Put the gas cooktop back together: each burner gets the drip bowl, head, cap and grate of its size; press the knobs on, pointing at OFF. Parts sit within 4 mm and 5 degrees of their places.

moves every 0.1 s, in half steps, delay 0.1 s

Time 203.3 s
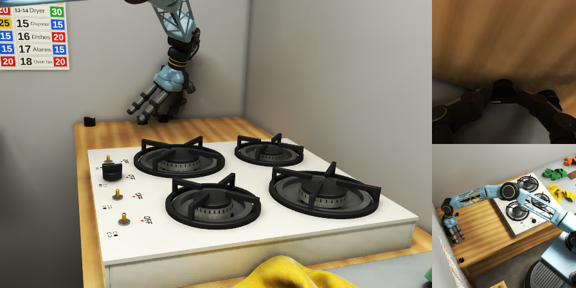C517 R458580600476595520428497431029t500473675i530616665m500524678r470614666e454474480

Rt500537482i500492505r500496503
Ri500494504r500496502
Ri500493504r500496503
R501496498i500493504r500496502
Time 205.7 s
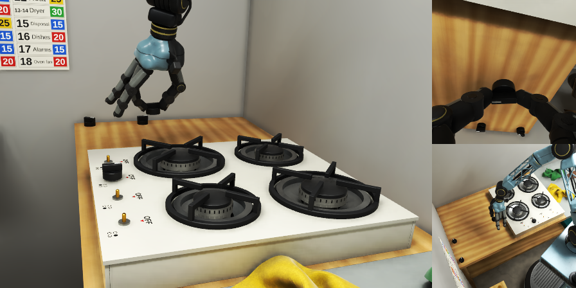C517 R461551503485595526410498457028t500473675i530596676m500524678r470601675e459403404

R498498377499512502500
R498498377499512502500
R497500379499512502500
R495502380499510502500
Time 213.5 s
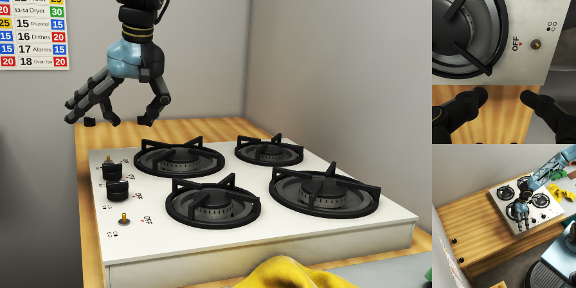C517 R454551475488596525405496470045t500465676i530625657m500533678r470625657e461404375

R492506608
R490508614499498498500
R492508616499498498500
R492510616499498498500
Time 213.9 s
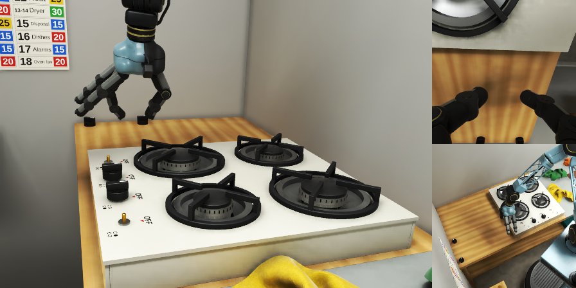C517 R452553498488597523405496468045t500465676i530625657m500533678r470625657e465408396

R489510618499498498500
R489512618498498499500
R489512618499498498500
R491514618499498498500
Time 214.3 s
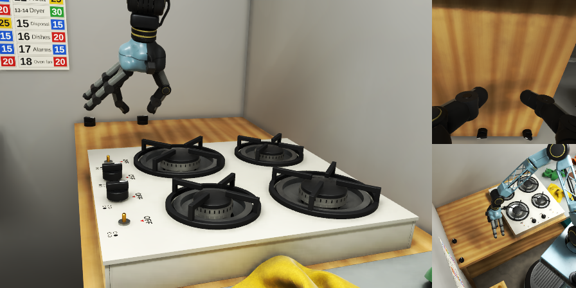C517 R450555522488597521406496467045t500465676i530625657m500533678r470625657e468416417

R489514618
R489516618501498498500e501556592
R489516618501498498500
R487518617499498498500
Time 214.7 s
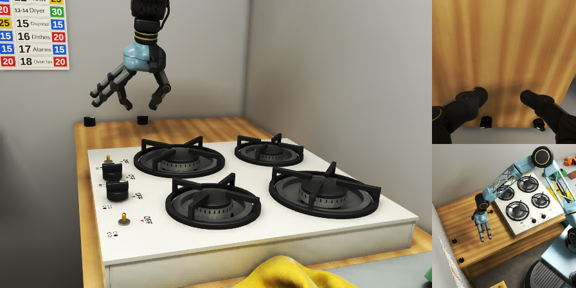C517 R447559546489597519406496466045t500465676i530625657m500533678r470625657e468428437

R487520617
R488522615
R490524614501500498500
R488528613
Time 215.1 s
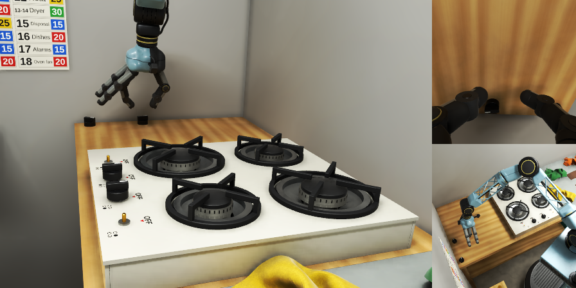C517 R445564570489598518406496465045t500465676i530625657m500533678r470625657e463441456

R484532612
R487530596e471570571
R490524572e476556554
R495514538e485528529
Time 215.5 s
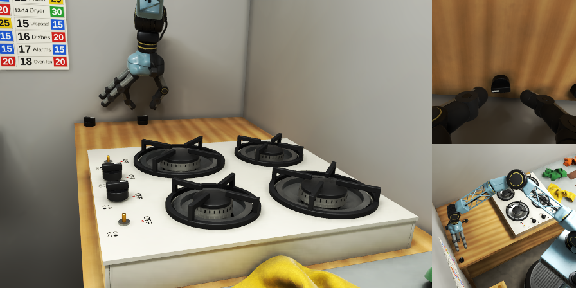C517 R441570590489598517406496465045t500465676i530625657m500533678r470625657e457455472

hold
hold
hold
R502500499
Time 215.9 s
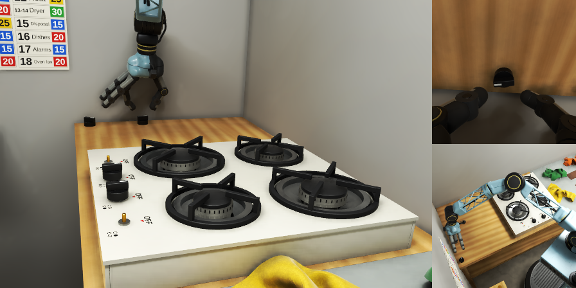C517 R441570591490598518406497465045t500465676i530625657m500533678r470625657e456456473

hold
R500510500
R499528502500498500500
R498542501
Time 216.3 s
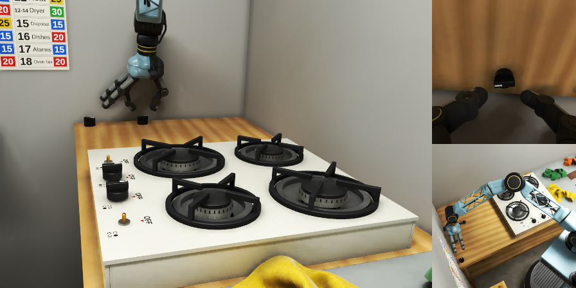C517 R441573591490598518406497465045t500465676i530625657m500533678r470625657e456457474

R500544500
R500534500t500503500m500496500
R500518500t500507500m500493500
R498506499t500510500m500490500
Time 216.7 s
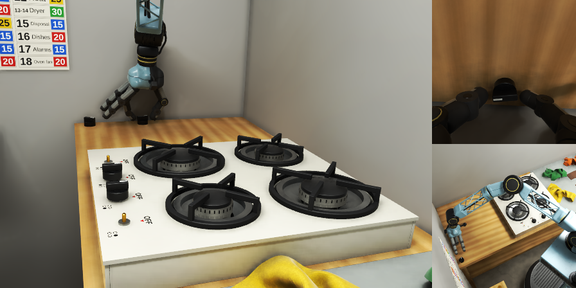C517 R441580592490598518407497464039t500467676i530625657m500530678r470625657e456461475

Rt500511500m500489500
R500500500t500501500m500498500
Rt500513495i500497503m500478491r500497503
Rt500526488i500493506m500458478r500494505
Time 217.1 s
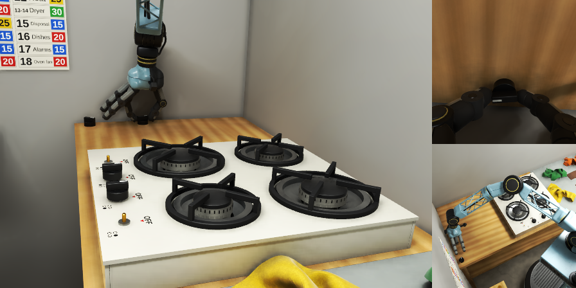C517 R441580591490598518407497464031t500472676i530624657m500526679r470624658e456461475

Rt500537481i500493506m500446466r500493506
Ri500492506m500447468r500492506
Rt500536482i500492506m500446467r500492506
Rt500535483i500492506r500492506
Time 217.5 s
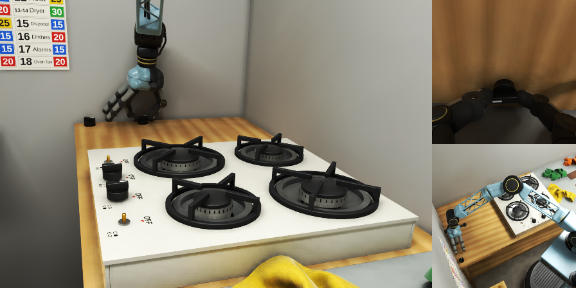C517 R441580592490598518407497464029t500474675i530615665m500526678r470615665e456461475

Ri500492505r500492505
Ri500492505r500492505
R501492496i500493504r500493504
R503478490i500493504r500492504
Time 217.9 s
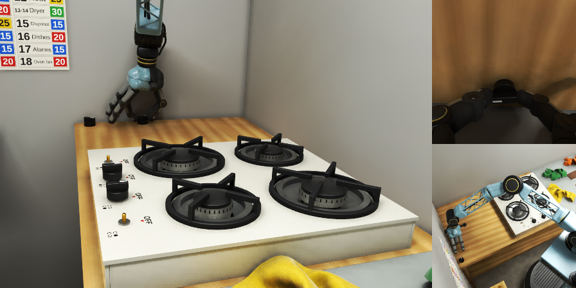C517 R441580591490598518407497464029t500474675i530605672m500526678r470605671e456461475

R506458473
R511440447i500495502r500494503
R516432421499502502500r500494502
R517436403i500496501e534422416
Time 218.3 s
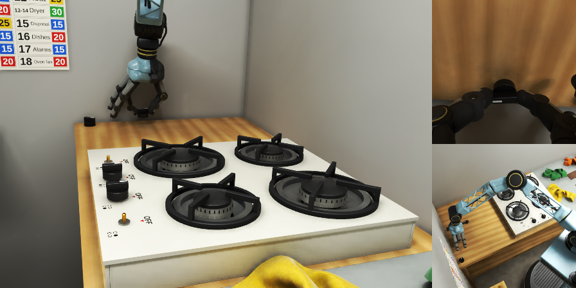C517 R443569582490598519406497465029t500474675i530598675m500526678r470597675e459449466

R516448392499502502500i500496502e532424409
R516456386498502499500e527426406
R517462384e523430407
R515468382498502501500
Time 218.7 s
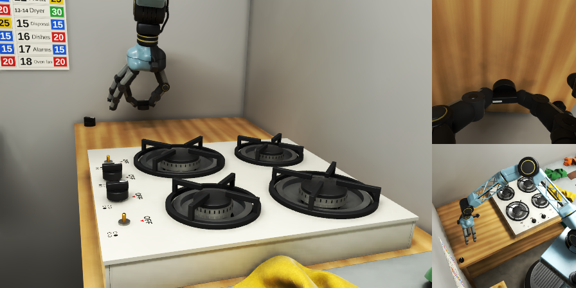C517 R446559560491598519406498466029t500474675i530595677m500526678r470594676e465433447

R516474380
R516476380499504502500
R514480379
R514482379498502501500
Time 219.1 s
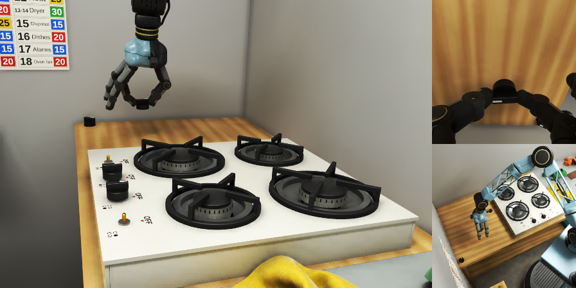C517 R450554535491598520405497468028t500474675i530594677m500526678r470594676e466420428

R514486379498502501500
R514488377498504501500
R514490377e493462402
R514490379498502501500e491466402
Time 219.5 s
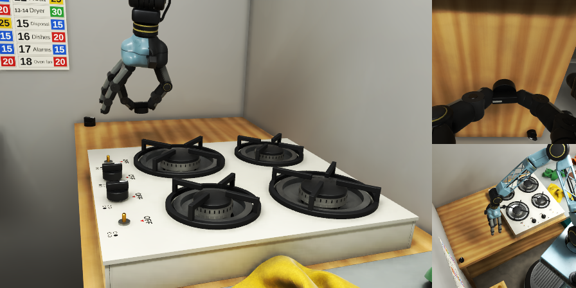C517 R453552511491598519405497470028t500474675i530594677m500526678r470594676e465410409

R514492379498502501500e486468402
R512494379499504502500e480468403
R512496379e476472404
R514498379498502499500e474476403
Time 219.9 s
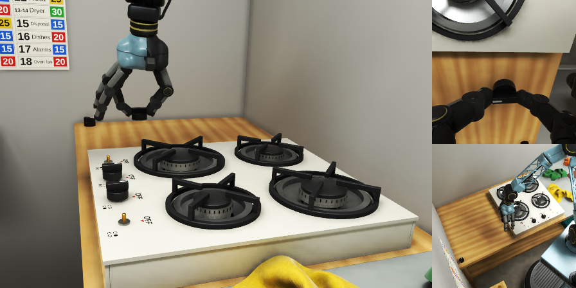C517 R456550486491598520404497472028t500474675i530594677m500526678r470594676e460403388

R511498381498502499500e473480405
R511500382e471482406
R512500385499504502500e466484409
R512502385e452474428
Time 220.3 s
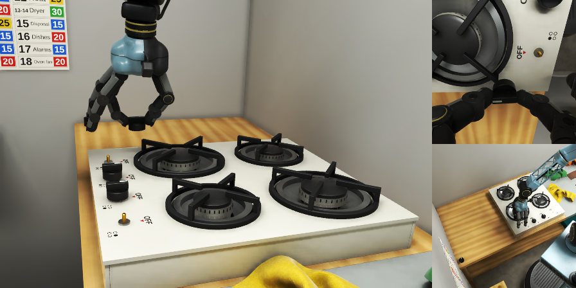C517 R458550462492598520404497474028t500474675i530594677m500526678r470594676e454399369

R512502385e442468442
R509504388498502499500e447476437
R511504391e458492423
R511506389498502501500e461500418
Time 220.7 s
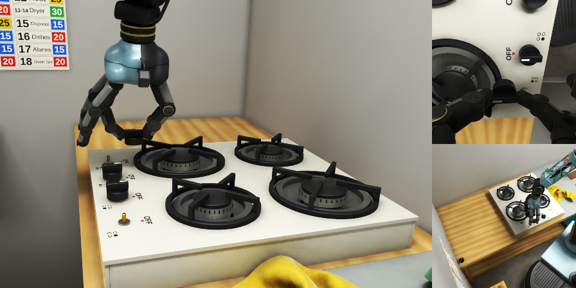C517 R461551439492598520403497475028t500474675i530594677m500526678r470594676e444394354

R511506389498502501500
R511508391
R512510387500502500500
R512514385
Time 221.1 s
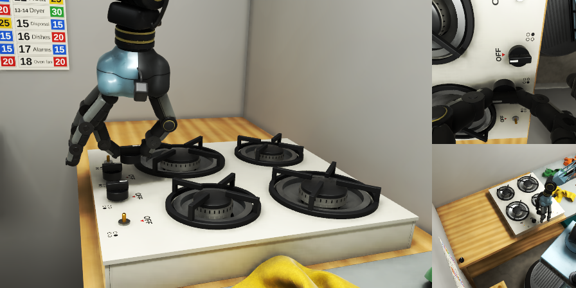C517 R463552416492598520403497477028t500474675i530594677m500526678r470594676e435396336

R511516382
R511516397
R509516417
R506510452
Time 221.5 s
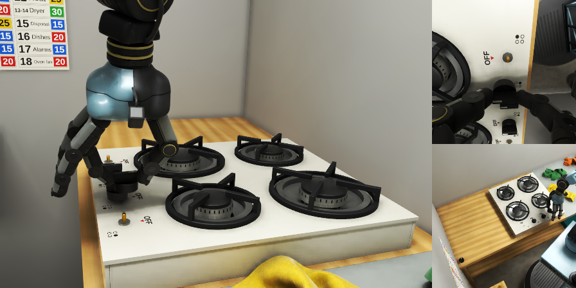C517 R466555395492598521403497477028t500474675i530594677m500526678r470594676e426400321

R502504480
hold
hold
R502514492499498502500
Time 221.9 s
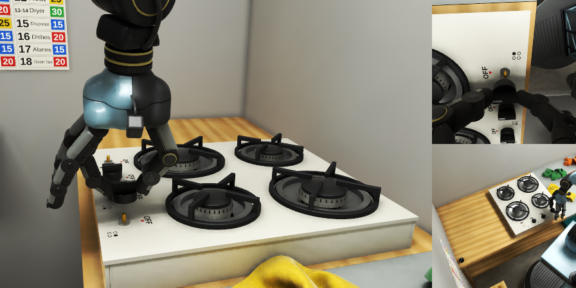C517 R466556392492598520403497477028t500474675i530594677m500526678r470594676e425400320

R502528484499494502500
R502530486
R500520494500498500500
R498514499
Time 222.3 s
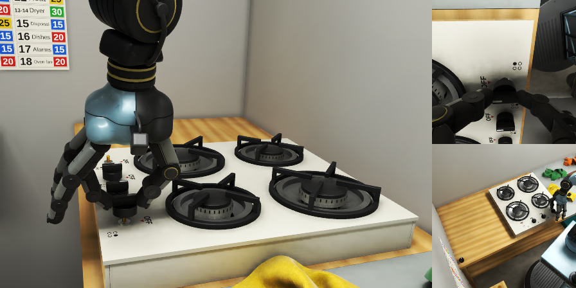C517 R466561390490598520403496474028t500474675i530594677m500526678r470594676e429404318

R500514500
hold
hold
hold
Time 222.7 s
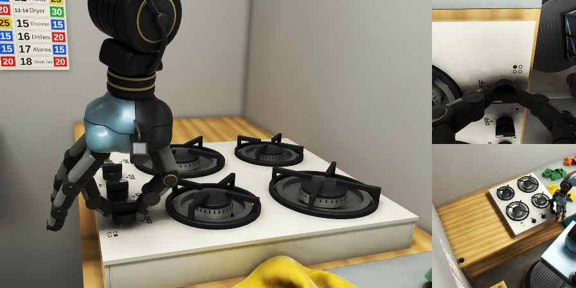C517 R466563390490598520403496474028t500474675i530594677m500526678r470594676e430405318

R500508500
R499516502
R499522502
R499524502
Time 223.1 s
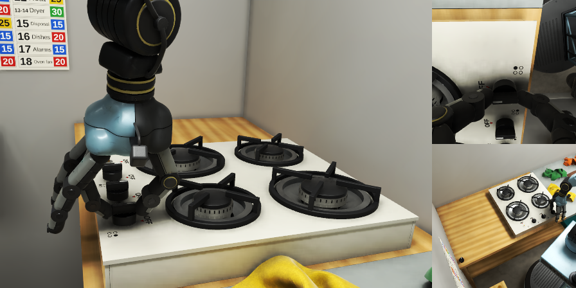C517 R466564390490598520403496474028t500475674i530594677m500526678r470594676e432405318

R499524502
hold
hold
hold
R498510501
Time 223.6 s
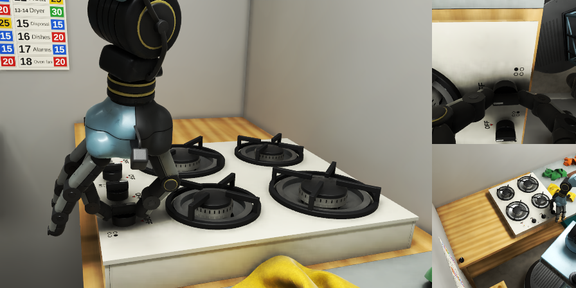C517 R466565390490598520404496474028t500475674i530594677m500527677r470594676e432406318

R499502502
R500498500
R500494500
R500492500
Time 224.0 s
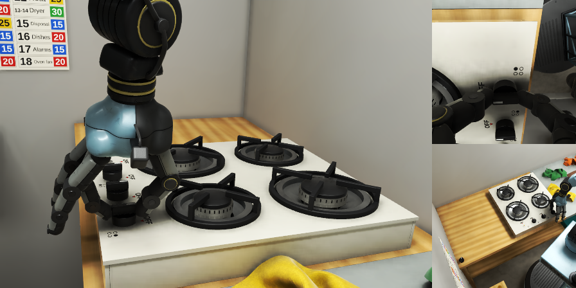C517 R466564390490598519404495474028t500475674i530594677m500526677r470594676e431405318

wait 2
Rt500527489m500456479
Rt500510497m500484495
Rt500499500m500499500
Rm500500499
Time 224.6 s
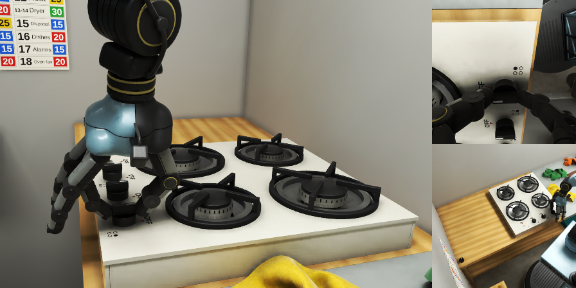C517 R466564390490598519404496474031t500473675i530594677m500528678r470594676e431405318

Rt500500499m500500499
Rt500500499
Rt500497500i500504498m500501500r500504498
Rt500494501i500513493m500504500r500512494
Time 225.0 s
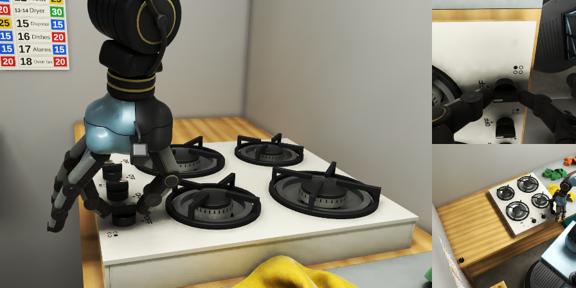C517 R466563390490598520403496474035t500472675i530595676m500530678r470595675e431405318

Rt500493501i500519490m500504500r500516492
Rt500495501i500519488r500520488
Ri500514490m500501500
R499490502i500510492r500512491
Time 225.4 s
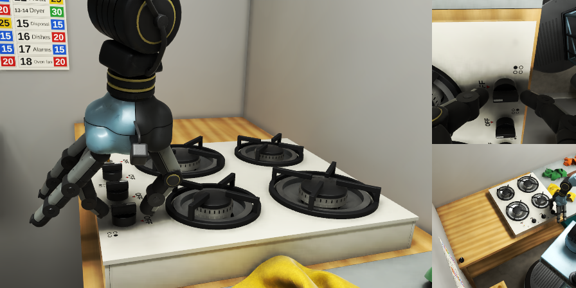C517 R466563390490598520403496474045t500466676i530615666m500534678r470616664e431405318

R499478502i500510491r500508494
R498466499i500505496r500506495
R498462499i500503497
R500474500
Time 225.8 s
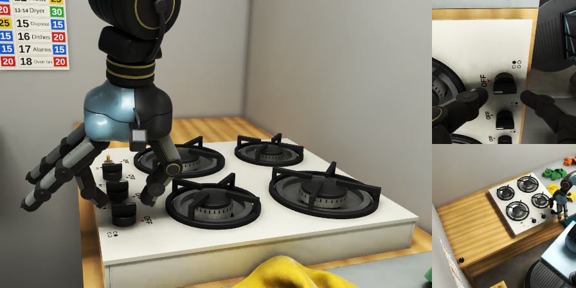C517 R466557390491598519403496474045t500465676i530623658m500534678r470623659e425402318

Rr500503497
Ri500501499
hold
R499498504t500502500m500498500r500503497
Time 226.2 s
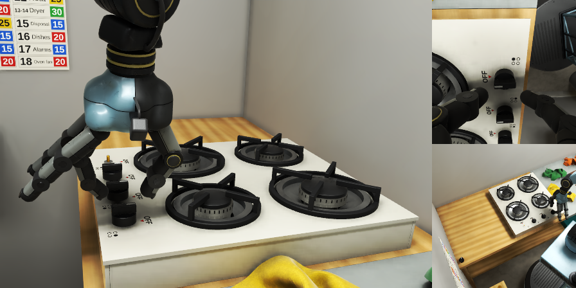C517 R466556390490598520403496474045t500465676i530624657m500534678r470622659e424401318

R497494524t500501500m500499500
R494490550t500508498i500497502m500487497r500501499
R485490581502498501500t500501500i500501500m500499500r500503497
R477492602t500503500i500501500m500497500
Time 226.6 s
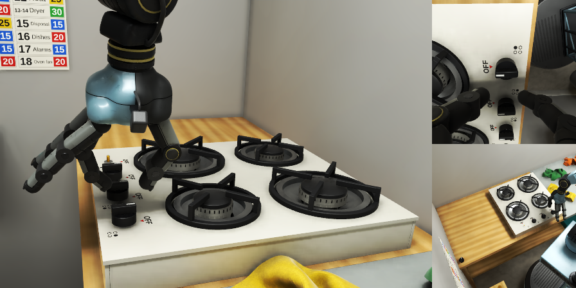C517 R465555399490598520404496474034t500470675i530623658m500526677r470621661e428399323

R470496610502496501500t500499501i500502499m500503501r500505496
R468498611
R469500610502496501500
R470500606502496501500r500501499e553504567
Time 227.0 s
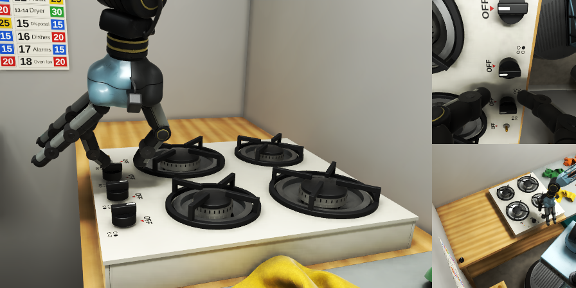C517 R458554421490597520404495472037t500469676i530625657m500529678r470625657e439396341

R468502603504496501500e552508567
R467502601504496501500e545504575
R467502599e540500586
R469504601502496501500e537500590
